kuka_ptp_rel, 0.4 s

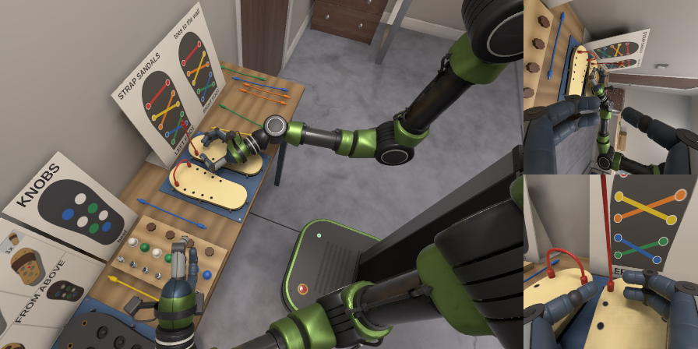R joints -11 -2 94 72 -46 16, 636 -25 880, 95 25 -17, 27 -96 11, 29, tips 0 -24 129, 12 23 131, -12 22 131. L joints 42 5 105 120 -98 112, 479 275 1050, 41 -87 -27, 5 -27 96, 27, tips 0 22 129, 12 -21 131, -12 -21 131. Torso joints 589. Base. Camera 304 363 1586, 16 -46 -87, -93 -37 3

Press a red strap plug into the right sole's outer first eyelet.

R: PTP_REL {A1 0.15, A2 -1.84, A3 2.74, A4 -0.79, A5 -0.44, A6 1.15}
R: GRIP(29.5)
L: PTP_REL {A1 -0.05, A2 0.07, A3 -0.13, A4 -0.04, A5 0.02, A6 -0.05}
L: GRIP(26.9)
